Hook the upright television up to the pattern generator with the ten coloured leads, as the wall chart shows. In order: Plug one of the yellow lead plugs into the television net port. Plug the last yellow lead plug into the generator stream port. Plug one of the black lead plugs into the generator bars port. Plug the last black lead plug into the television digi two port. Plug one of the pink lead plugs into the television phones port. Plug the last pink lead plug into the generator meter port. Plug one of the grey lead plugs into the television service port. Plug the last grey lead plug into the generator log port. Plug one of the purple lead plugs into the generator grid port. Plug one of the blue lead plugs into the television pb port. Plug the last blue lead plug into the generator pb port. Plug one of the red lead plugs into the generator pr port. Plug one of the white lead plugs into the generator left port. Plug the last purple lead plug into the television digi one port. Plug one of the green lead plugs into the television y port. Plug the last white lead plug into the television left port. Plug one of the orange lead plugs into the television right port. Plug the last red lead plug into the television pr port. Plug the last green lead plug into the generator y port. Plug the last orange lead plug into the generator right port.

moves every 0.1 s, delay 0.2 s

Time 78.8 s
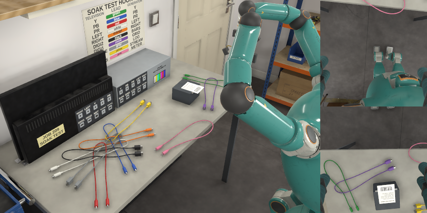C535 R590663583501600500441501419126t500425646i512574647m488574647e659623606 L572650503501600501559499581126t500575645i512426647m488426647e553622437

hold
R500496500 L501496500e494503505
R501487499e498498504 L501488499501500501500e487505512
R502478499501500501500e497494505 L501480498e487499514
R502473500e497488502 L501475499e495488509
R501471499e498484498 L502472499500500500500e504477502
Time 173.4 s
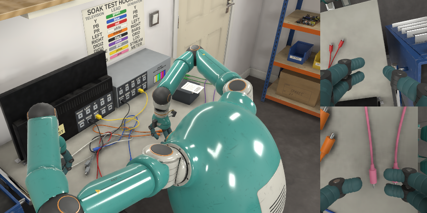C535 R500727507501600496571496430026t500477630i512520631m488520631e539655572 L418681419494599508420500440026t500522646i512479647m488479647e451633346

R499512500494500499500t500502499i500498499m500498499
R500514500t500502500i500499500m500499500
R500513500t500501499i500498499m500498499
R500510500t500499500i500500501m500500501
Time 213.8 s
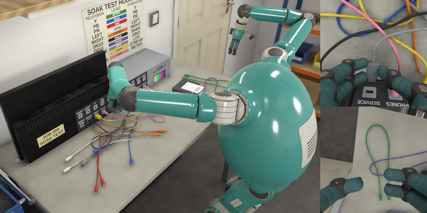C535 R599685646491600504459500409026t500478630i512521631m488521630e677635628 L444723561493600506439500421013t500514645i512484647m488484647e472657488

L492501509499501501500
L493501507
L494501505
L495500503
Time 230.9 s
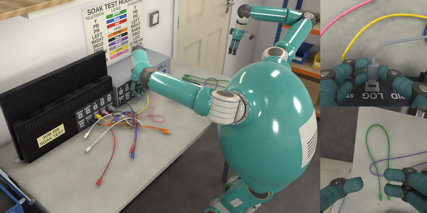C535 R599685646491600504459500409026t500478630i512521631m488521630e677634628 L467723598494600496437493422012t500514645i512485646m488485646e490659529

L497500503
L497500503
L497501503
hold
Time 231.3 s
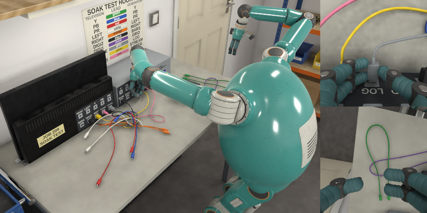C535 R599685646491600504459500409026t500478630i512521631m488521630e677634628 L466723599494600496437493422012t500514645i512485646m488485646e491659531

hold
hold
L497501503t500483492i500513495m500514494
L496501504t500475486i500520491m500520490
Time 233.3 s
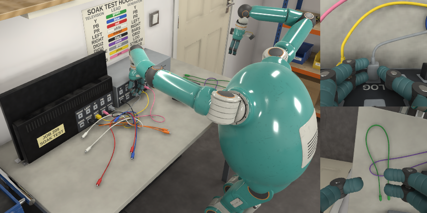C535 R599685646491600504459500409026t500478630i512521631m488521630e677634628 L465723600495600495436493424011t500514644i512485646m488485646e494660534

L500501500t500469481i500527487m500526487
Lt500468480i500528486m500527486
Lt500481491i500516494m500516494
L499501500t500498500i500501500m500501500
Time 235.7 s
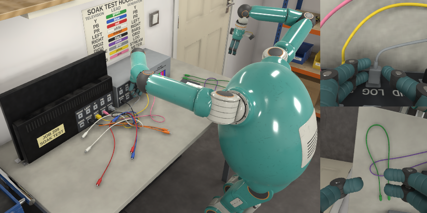C535 R599685646491600504459500409026t500478630i512521631m488521630e677634628 L466724599493600506436500423016t500521645i512490646m488486647e486660523

Li500505500
Lt500494498i500504498m500505498
Lt500482493i500512493m500515494
Lt500471485i500521487m500523489
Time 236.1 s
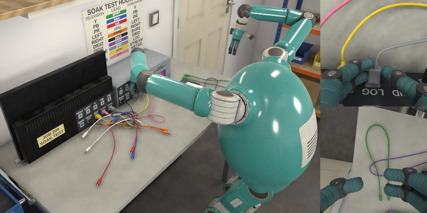C535 R599685646491600504459500409026t500478630i512521631m488521630e677634628 L466724599493600506436500423013t500520645i512493647m488485646e486660523

L499500500t500475488i500519490m500520491
L497500502500501499500t500477489i500517491m500519492
L495500503t500476488i500518490m500520491
L494500504t500473485i500521488m500523489
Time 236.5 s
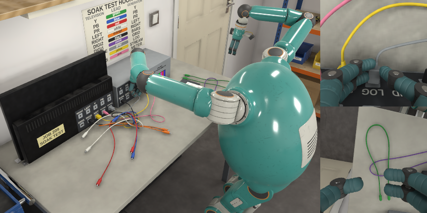C535 R599685646491600504459500409026t500478630i512521631m488521630e677634628 L466724599494600505435500424009t500517644i512495645m488487646e486660524

L492500505500500500500t500470482i500523486m500525487
L491500506t500468481i500525485m500527486
L491500506
Li500524486
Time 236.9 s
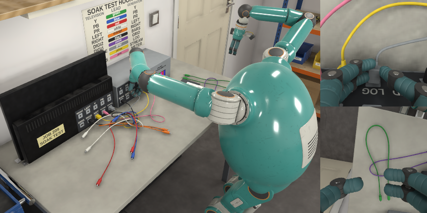C535 R599685646491599504459500409026t500478630i512521631m488521630e677634628 L466724599495600504435500424008t500516644i512495645m488487646e488661526

hold
L491500505
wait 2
L495500502
L499501500t500469482m500526487
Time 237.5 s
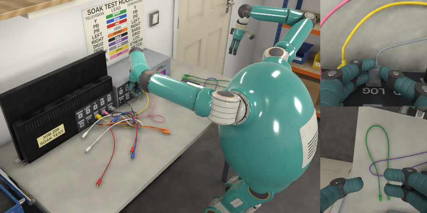C535 R599685646491599504459500409026t500478630i512521631m488521630e677634628 L466724600496600504435500424008t500516644i512495645m488488645e488661526

L500501500t500477488i500515491m500518491
Lt500492497i500498498m500504498
Lt500504502i500486502m500493501
Lt500506502i500484502m500492501
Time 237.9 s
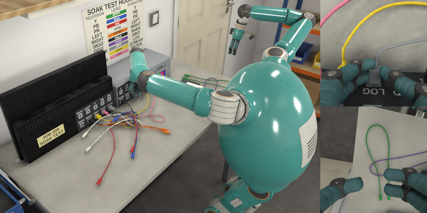C535 R599685646491600504459500409026t500478630i512521631m488521630e677634628 L466724599494600505435500424008t500516644i512494645m488487646e486660524

Lt500507502i500485502m500492501
Li500493501m500496501
Lt500501500i500499500m500499500
L501498499
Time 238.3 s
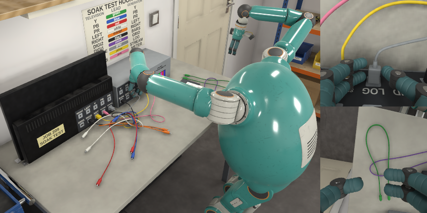C535 R599685646491600504459500409026t500478630i512521631m488521630e677634628 L466724600494600505435500424026t500522646i512479647m488479647e486660525

L506490495
L512481490500499500500
L518472485501492499500e488480480
L523468483501484498500
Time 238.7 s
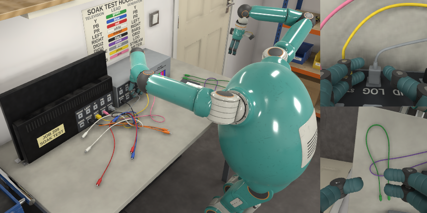C535 R599685646491600504459500409026t500478630i512521631m488521630e677634628 L467721598494600505435500424026t500523646i512479647m488479647e484658521

L531465481502475497500
L540467480503469496500
L549473483504466496500
L555482486504465496500e499484492
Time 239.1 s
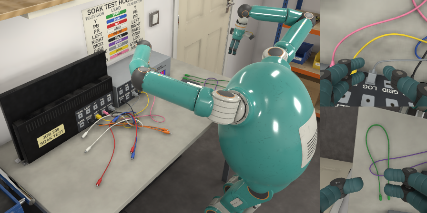C535 R599685646491600504459500409026t500478630i512521631m488521630e677634628 L477710592494600506453503412026t500522646i512479647m488479647e481651514

L559491490504464497500
L561497493504463498500
L562501494504464498500
L561500495504464499500
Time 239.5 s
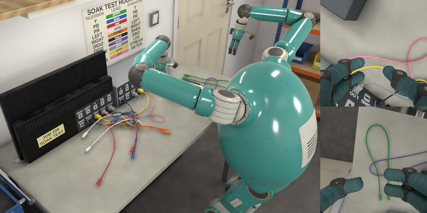C535 R599685646491600504459500409026t500478630i512521631m488521630e677634628 L502701586492599511509512401026t500522646i512479647m488479647e481644511

L562500495503464500500
L562501494503464501500e528486538
L561501494503464502500e534485540
L560503494503464502500e541488542
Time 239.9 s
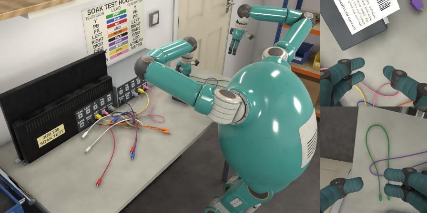C535 R599685646491600504459500409026t500478630i512521631m488521630e677634628 L528701584484598512557519420026t500522646i512479647m488479647e489639525

L556507495503466502500
L549515496502468503500
L535524497501473503500
L521530499501478502500
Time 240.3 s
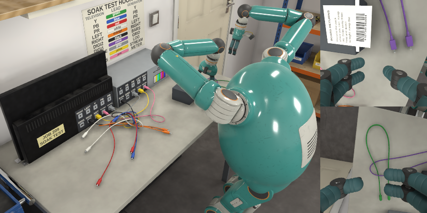C535 R599685646491600504459500409026t500478630i512521631m488521630e677634628 L553703582475596507587526458026t500522646i512479647m488479647e507636542

L510530500501486501500
L504525500500493500500
L500514500
hold
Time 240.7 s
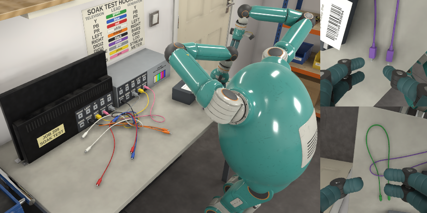C535 R599685646491600504459500409026t500478630i512521631m488521630e677634628 L561715582470595501594530484026t500522646i512479647m488479647e515642548

hold
hold
L508508499501502504500t500495500i500505500m500505500
L515517498502503509500
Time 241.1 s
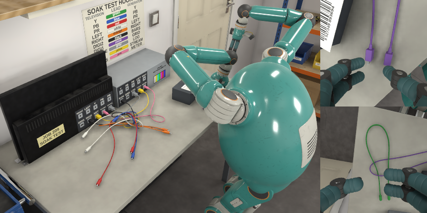C535 R599685646491600504459500409026t500478630i512521631m488521630e677634628 L561717582470595500594530485026t500522646i512479647m488479647e514643548

L518520498502504512500t500498500i500501500m500502500
L517519498502504511500t500494498i500505499m500505499
L510517499501502506500t500497499i500502499m500502499
L503515499500501502500t500493497i500506498m500506498
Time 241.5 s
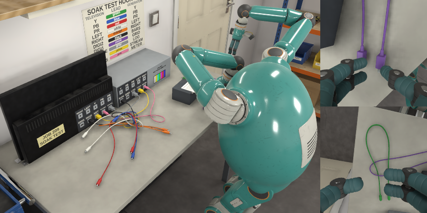C535 R599685646491600504459500409026t500478630i512521631m488521630e677634628 L566723581458591504589542481019t500518645i512482647m488483647e527646554

L500512500t500502501i500500501m500499500
L500508500i500499501m500498501
L497507501i500498502
L493507502t500501501
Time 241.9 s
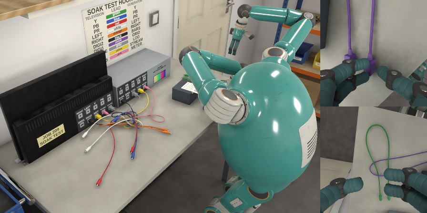C535 R599685646491600504459500409026t500478630i512521631m488521630e677634628 L568728581454589506587546480012t500515644i512485645m488486645e530648556

L489507503
L489507503m500499502
L491506502m500501501
L493506501t500501500i500503500e495499498
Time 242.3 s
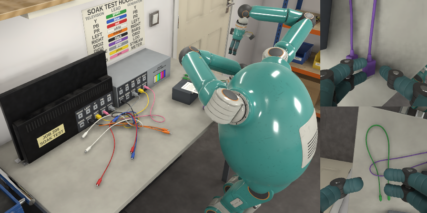C535 R599685646491600504459500409026t500478630i512521631m488521630e677634628 L565729582454589506586546480018t500516645i512481647m488482647e528648555

L494505501t500503501i500504500m500504500
L494506501t500499501i500503499m500504499
Lt500499500i500506498m500507498
Lt500495499i500510496m500510496
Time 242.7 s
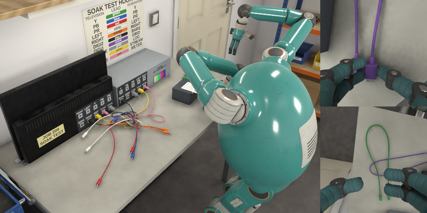C535 R599685646491600504459500409026t500478630i512521631m488521630e677634628 L563730582455589506587545480015t500513644i512481648m488481648e526647554

Lt500493497i500514494m500514494
L497503500500500499500i500513495
L496501501498500492500m500513495
L495498502496500484500
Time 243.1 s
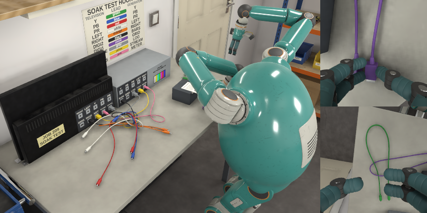C535 R599685646491600504459500409026t500478630i512521631m488521630e677634628 L563730582455589506587545480012t500511643i512482647m488482647e525648554

L495499502495500480500
L495500502495500479500
L496501501495500479500t500490496i500509497m500510497
L497502501495500481500
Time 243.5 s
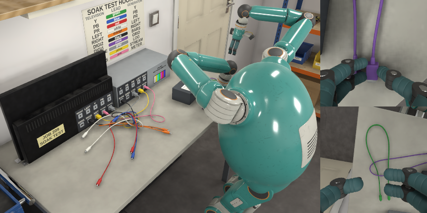C535 R599685646491600504459500409026t500478630i512521631m488521630e677634628 L561730583477597500595523478013t500513644i512483646m488483647e511652548

L498502501497500488500
L499501501
hold
hold
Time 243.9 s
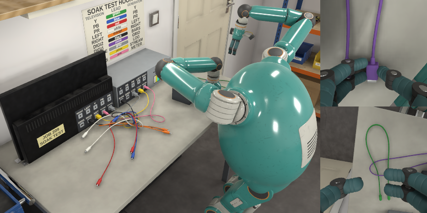C535 R599685646491600504459500409026t500478630i512521631m488521630e677634628 L561731583499600495597500477013t500513644i512483646m488484647e504657543

hold
L500492500t500488495i500511496
L500480500500501500500t500487494m500511496
L500468500500505500500i500512496m500512496
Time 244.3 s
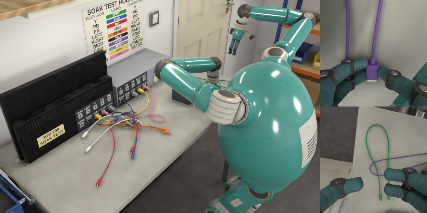C535 R599685646491600504459500409026t500478630i512521631m488521630e677634628 L561730583499600495597500478013t500513644i512483646m488483647e504656542

L499461499500511500500t500486494e499475496
L492454499501520500500e495471492
L481451499501527500500
L464461499501531500500
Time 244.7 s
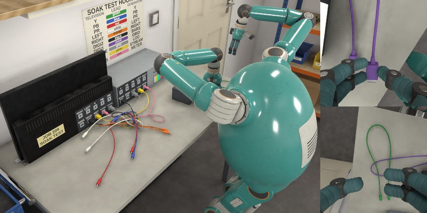C535 R599685646491600504459500409026t500478630i512521631m488521630e677634628 L560713583498600496592500462012t500513644i512483647m488483647e502646540

L449474499501533500500
L441488498501533500500
L438496498501533501500
L437500498501534501500
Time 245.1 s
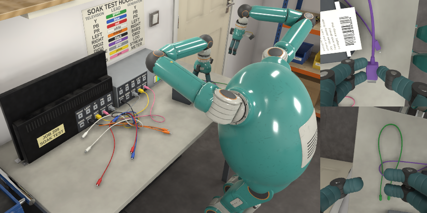C535 R599685646491600504459500409026t500478630i512521631m488521630e677634628 L543701582497600497570500428012t500513644i512483647m488483647e495642532

L436501498501534501500e478505467
L437500498501534501500
L437500498501534501500
L438501498500533501500
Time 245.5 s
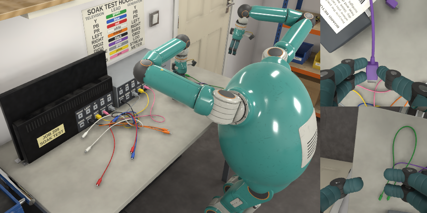C535 R599685646491599504459500409026t500478630i512521631m488521630e677634628 L513701580497600500521500402012t500513644i512483647m488483647e482646515

L438501498500533501500
L437505500501534501500
L440512503501533501500e496508492
L448523507500531501500e500511501
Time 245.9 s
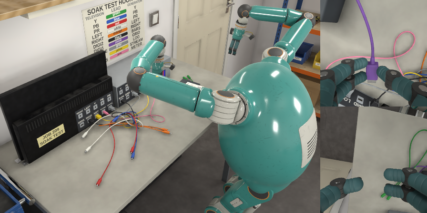C535 R599685646491600504459500409026t500478630i512521631m488521630e677634628 L487702579498600501473500404012t500513644i512483647m488483647e477649506

L458530511500527501500
L469534513500519501500
L479533512501510501500
L486529511
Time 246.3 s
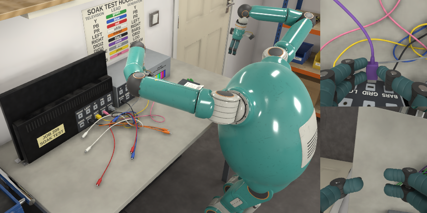C535 R599685646491600504459500409026t500478630i512521631m488521630e677634628 L468713583499600501439500420012t500513644i512483647m488483647e478656509

L489523509
L494513505500500501500
hold
Lt500488495i500513495m500513495
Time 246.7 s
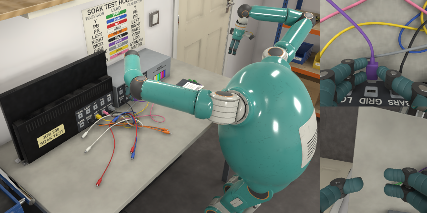C535 R599685646491600504459500409026t500478630i512521631m488521630e677634628 L463723586499600502437500423012t500513644i512483647m488483647e480661513

L500500500
hold
hold
L498500502
